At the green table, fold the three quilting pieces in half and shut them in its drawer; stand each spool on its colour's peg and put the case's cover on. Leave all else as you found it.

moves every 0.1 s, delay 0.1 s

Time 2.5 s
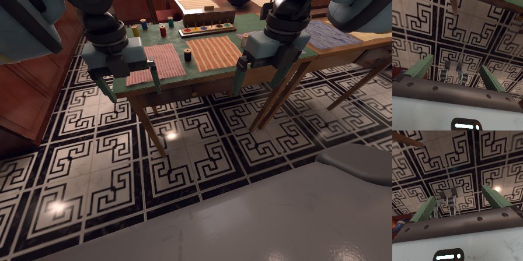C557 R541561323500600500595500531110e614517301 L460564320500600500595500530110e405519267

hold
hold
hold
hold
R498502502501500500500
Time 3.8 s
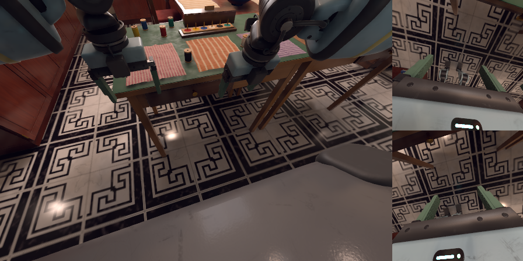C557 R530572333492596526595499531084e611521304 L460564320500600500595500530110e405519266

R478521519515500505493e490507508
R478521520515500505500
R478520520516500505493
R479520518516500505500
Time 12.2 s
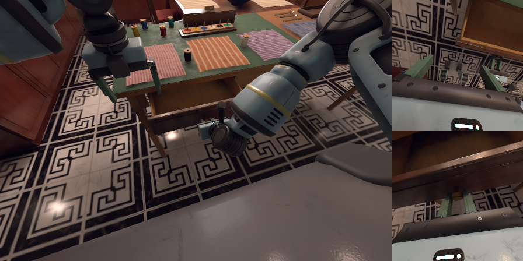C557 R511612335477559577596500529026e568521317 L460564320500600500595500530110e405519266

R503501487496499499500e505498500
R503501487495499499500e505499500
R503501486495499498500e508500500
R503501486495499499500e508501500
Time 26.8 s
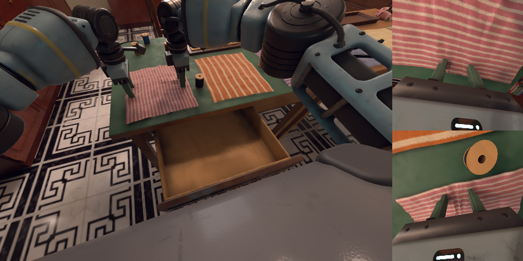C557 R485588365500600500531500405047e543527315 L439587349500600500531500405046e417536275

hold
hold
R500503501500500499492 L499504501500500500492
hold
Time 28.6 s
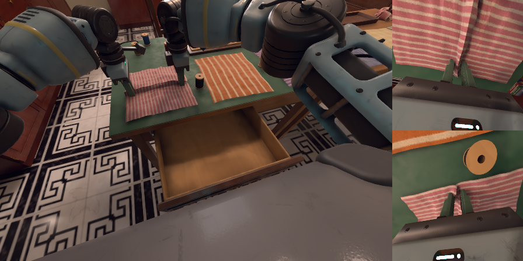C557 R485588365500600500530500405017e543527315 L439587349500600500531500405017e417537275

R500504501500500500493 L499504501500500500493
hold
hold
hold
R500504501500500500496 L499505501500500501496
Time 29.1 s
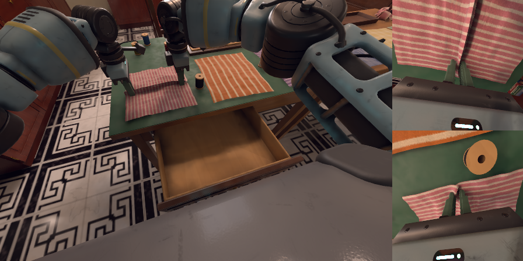C557 R485588365500600500530500405011e543526315 L439587349501600500531500405011e417537275

hold
R500504501500500500503 L500504501499500500503
hold
R500504501499500499495 L500504500500500500495
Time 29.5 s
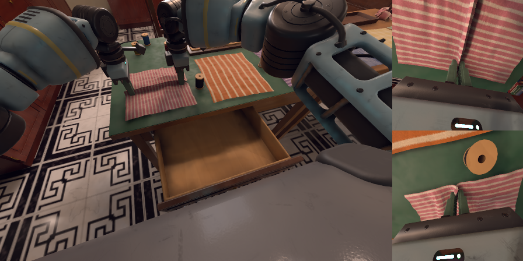C557 R485588365500600501530501405006e543526315 L439587349500600500531500405006e418537275

hold
R500504500500500500500
L499505501
hold
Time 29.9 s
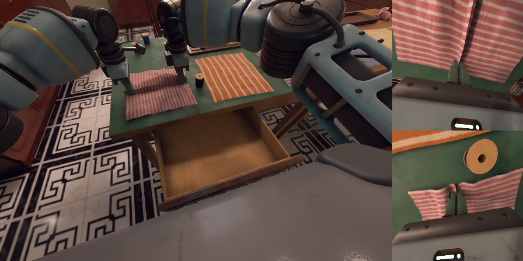C557 R485588365500600500531500405002e543527314 L439587349500600500531500405002e417537275

L499504501
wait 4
R500502501 L499502501
R500499501 L499499501
R501493500 L499493501
R501486500 L500486500
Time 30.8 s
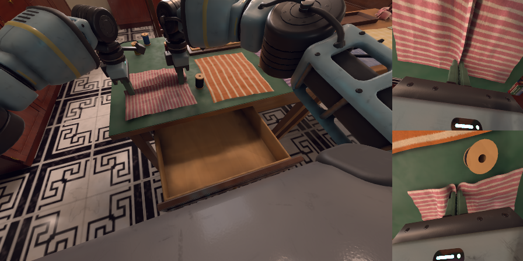C557 R485587365500600500531500405002e543526314 L439587349500600500531500405002e417536275

R501479500 L500479500
R500476500 L500476500
R500474500 L500475500
R501474499 L500474499
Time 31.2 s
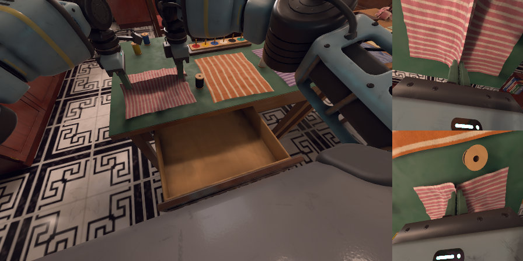C557 R485581365500600500530500405002e543523314 L439580349500600500531500405002e418533275

R501473498 L501473498
R501473497 L501473497
R502474495 L501475496
R502474494499499500500 L501475494
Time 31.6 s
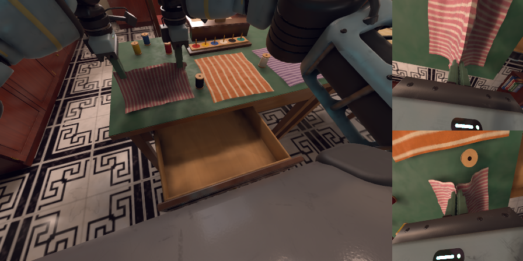C557 R485567364500600500530500405002e542517312 L439567348500600500531500405002e419527275

R503474493 L502475492e497484497
R503476490 L503475490
R504478486 L505477486
R505479483 L505480483
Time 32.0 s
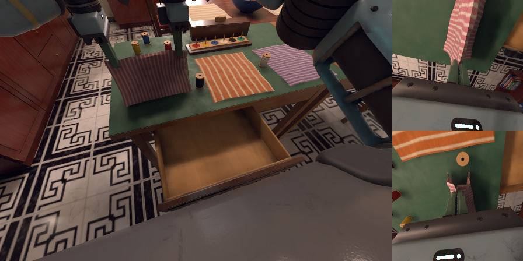C557 R486557361500600499531500405002e544511311 L440557345500600500531500405002e418520273

R506484480e519482498 L506484480
R507489478 L507489477e482492490
R508492475 L508493475e481488488
R508496474 L508497474e481490487
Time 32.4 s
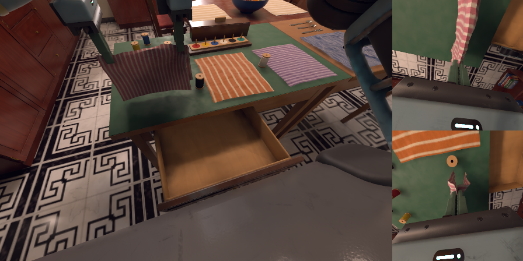C557 R489549352500600500531500405002e553504310 L443549336500600501531501405002e411517269

R508497475500500500500 L508498474e483489487
R508499475 L508499475499500500500e486492489
R507498476 L508499476
R507500479 L507500479
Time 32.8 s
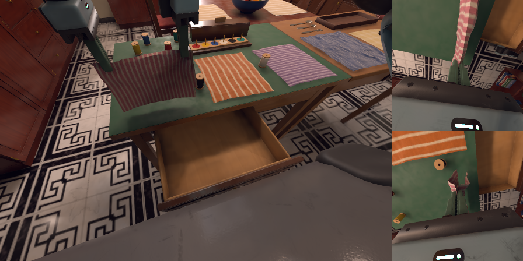C557 R493548341500600500531500405002e563500310 L447548325499600500531501405002e404513264

R506500483 L505500482
R504499486e509503501 L504500486
R503499491e505506503 L503500491
R502500495e503506503 L502499495
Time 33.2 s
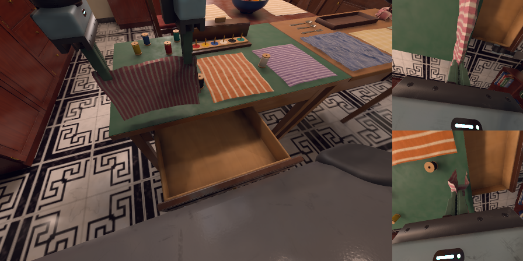C557 R495548333500600500531500405002e568499309 L449548317499600500531500405002e400513261

hold
hold
hold
L500501500
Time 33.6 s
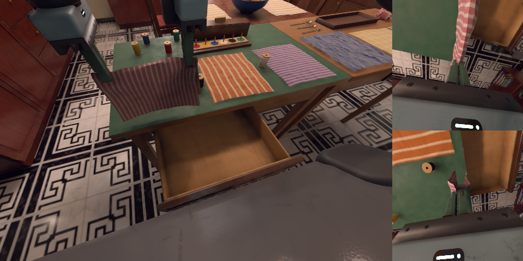C557 R496548332500600500531500405002e569501310 L450548316499600500531500405002e399513261

hold
hold
hold
hold
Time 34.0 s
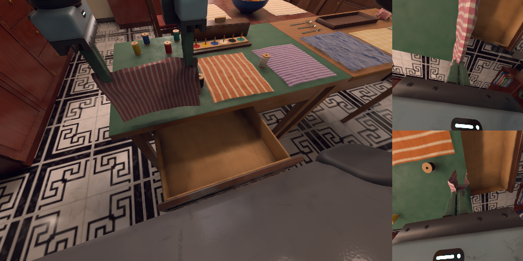C557 R496548332500600500531500405002e569501310 L450548316499600500531500405002e399513261

hold
hold
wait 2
B499498500
B497493500
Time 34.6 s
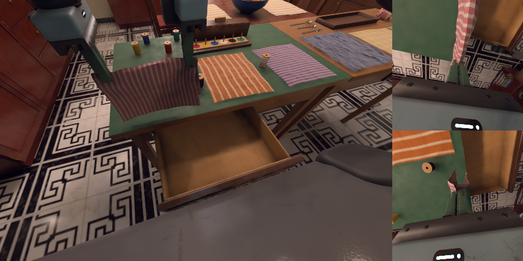C557 R496548332500600500531500405002e569501310 L450548316499600500531500405002e399513261

B495486500
B492480500
B490475501
B489470501
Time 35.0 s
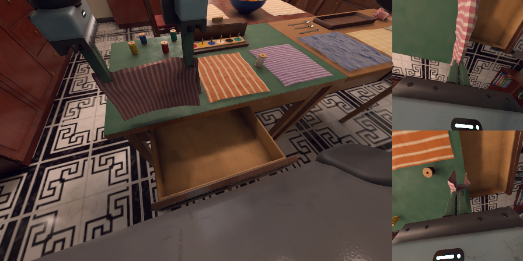C557 R496548332500600500531500405002e569501310 L450548316500600500531500405002e400513261

B488467501
B488466500
B487466500
B488467500
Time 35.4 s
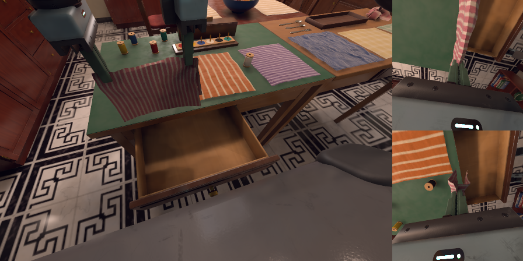C557 R496548332500600500531500405002e569501310 L450548316499600500531500405002e399513261

B488469501
B490472501
B491476501
B493481500
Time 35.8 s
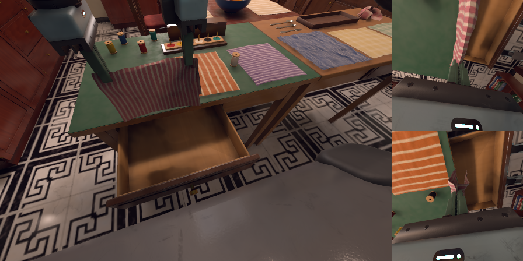C557 R496548332500600500531500405002e570501310 L450548316499600500531500405002e401513260

B495488500
B498494500
hold
hold
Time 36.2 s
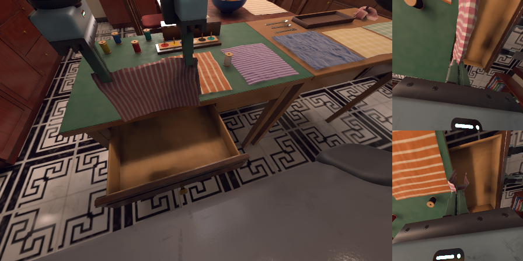C557 R496548332500600500531500405002e569501310 L450548316499600500531500405002e399513261

hold
hold
hold
hold
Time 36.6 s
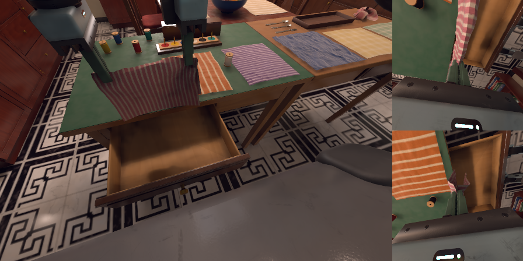C557 R496548332500600500531500405002e569501310 L450548316499600500531500405002e399513261

hold
hold
hold
hold
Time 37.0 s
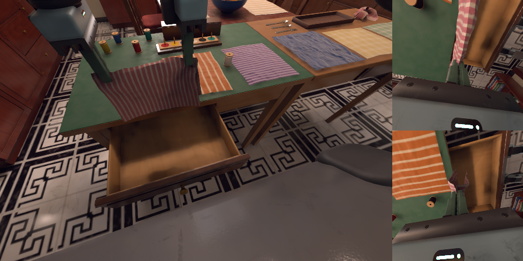C557 R496548332500600500531500405002e569501310 L450548316499600500531500405002e399513261

hold
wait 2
R500502499 L500502499
R501505498 L501505499
R501510497 L501510497
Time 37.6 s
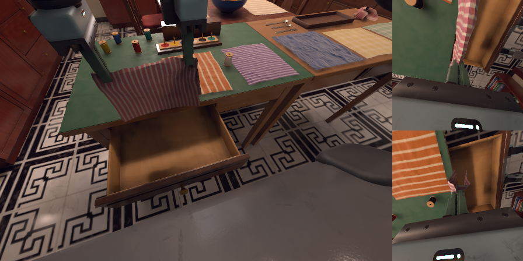C557 R496548332500600500531500405002e569501310 L450548316499600500531500405002e399513261

R502515496 L502514496
R502520494 L503519494
R503523492 L503523493
R503526493500501500500 L502526493
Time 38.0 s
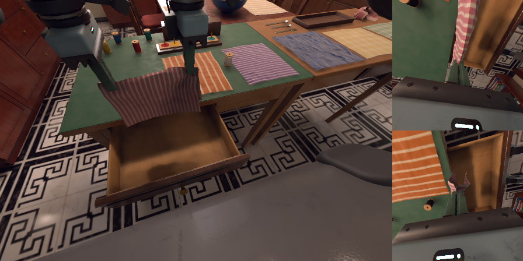C557 R497554330500600500531500405002e571503311 L451554314499600500531500405002e398516260

R502527494 L502526495500501499500
R501526497 L502526497e496509499
R500525499 L500525499e496510499
R500524501 L500524501e497511500
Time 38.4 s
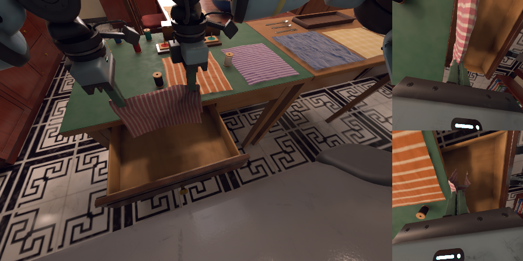C557 R497566327500600500531500405002e573508313 L452566312500600500530500405002e395521260

R500524502 L500524502
R500524502e499509503 L499524502
R499524501e498509503 L499523501
R499521500e498509503 L499522500
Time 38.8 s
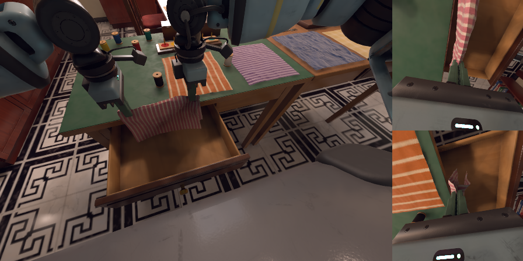C557 R498576328500600500530499405002e573512314 L452576312500600500530500405002e394526260

R500519499e500507502 L501519499
R501517497 L502517497
R502515495 L502514495
R502512493 L502513492
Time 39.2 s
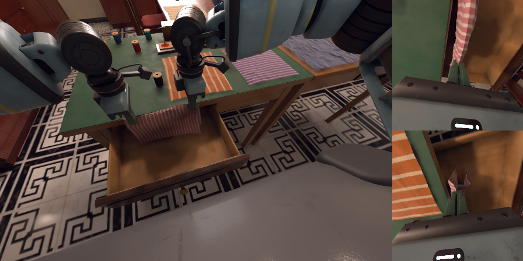C557 R497585328500600500530500405002e572516316 L452585312500600500530500405002e394531260

R503511491 L503511490
R504510489 L503510489
R504509488 L503509488
R503509488 L503509488
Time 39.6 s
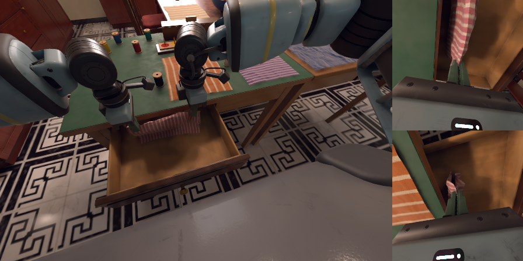C557 R499590324500600500530500405002e573518316 L453590308500600500530500405002e392533260

R503510488 L504510488
R504511488 L504511488
R504512488 L504511488
R504512488 L504512488
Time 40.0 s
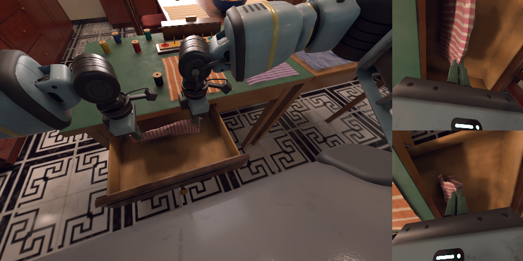C557 R500594319500600500530500405002e575519316 L454594303500600500530500405002e391536258

R504512488 L504513488
R503512488 L503513488e499503499
R503513488e500501501 L503512488
R504513488 L504512488
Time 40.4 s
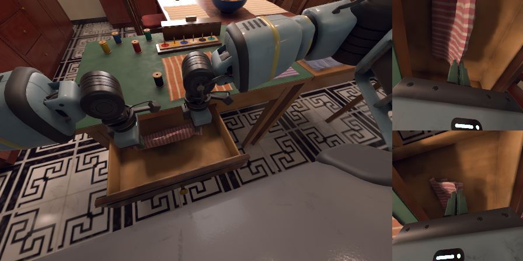C557 R502599313500600500530500405002e575522317 L456600298500600500530500405002e390538258

R503512488 L504512488
R504511488 L504512488
R504511489 L503511488
R503511489 L503510488
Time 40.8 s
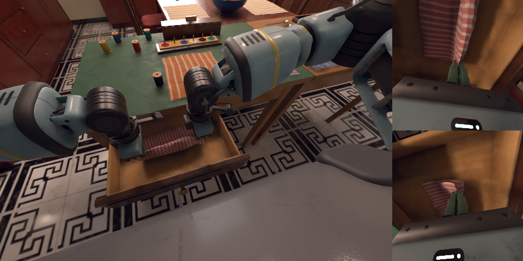C557 R503604309500600500530500405002e575523317 L458604293500600500530500405002e389540257

R503510489 L504510489
R503509488 L504510489
R504510489 L504510489
R503509489 L503509489
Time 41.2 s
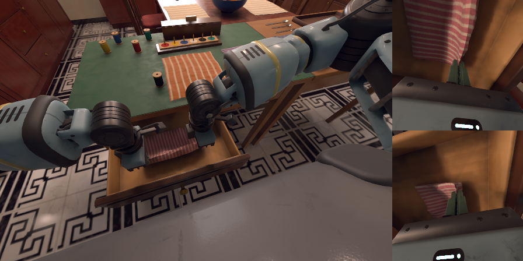C557 R505609303500600500530500405002e575525317 L459609288500600500530500405002e389543256

R503508491 L502508490
R502506492 L502506492
R502505494 L502505495
R501504496 L501504496
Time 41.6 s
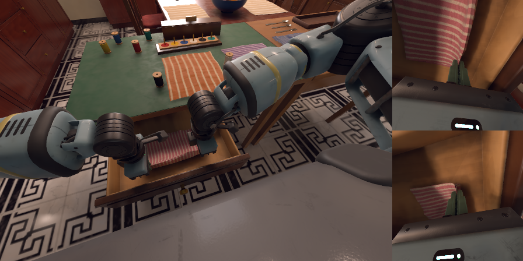C557 R507612299500600500530500405002e575527317 L461612284500600500530500405002e389546256

R501503498 L501502497
hold
hold
hold
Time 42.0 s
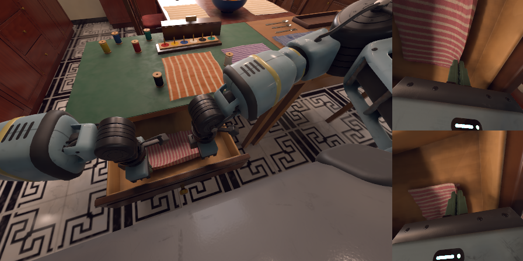C557 R507614298500600500530500405002e575528318 L461613282500600500530500405002e389546256

hold
R500500500500500500510 L500500500500500500510
R500500500501500500522 L500501500500500500522
hold
R499500499500500500506 L499500500499500501512
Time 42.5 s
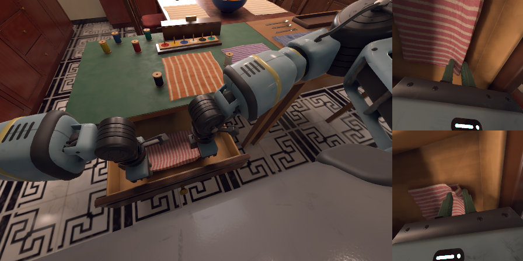C557 R507614298500600500531500405024e575528318 L461614282500600500530500405024e389546256

hold
L500500500
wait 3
R501499500
L500499500
